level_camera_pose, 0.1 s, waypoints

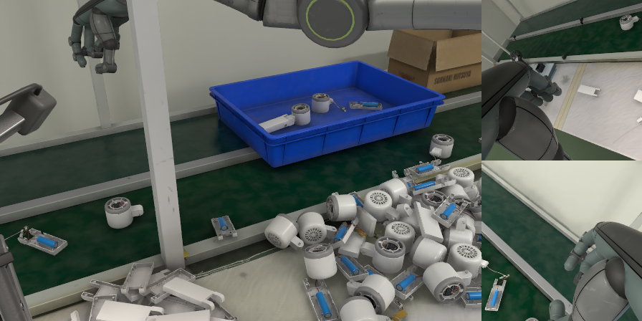R -290 274 841, -18 97 -19, -72 0 70, 29, tips 19 23 128, 19 88 130, 7 52 88, -12 48 78, -25 46 71. L -248 278 212, 0 100 0, 94 0 -33, 114, tips 18 13 147, 25 -124 148, 5 -125 149, -15 -125 145, -33 -123 122. Camera 630, -1 49 87, 100 2 0
R427568460482597481428500570029t500500500i500500500m500500500r500500500l500500500 L438570303500600500594500467114t500500500i500500500m500500500r500500500l500500500

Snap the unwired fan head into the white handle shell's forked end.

R427569460482597481427500569035t501495509i500509511m499501513r500500504l500499502
